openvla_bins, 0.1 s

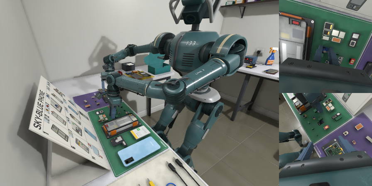R -186 -18 875, 10 99 -14, -99 8 -12, 83. L -152 123 739, -12 92 37, -51 -37 78, 20. Base. Camera 454, -2 -89 -45

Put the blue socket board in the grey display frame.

128 128 128 128 128 128 193 128 125 126 128 128 128 40 128 128 128
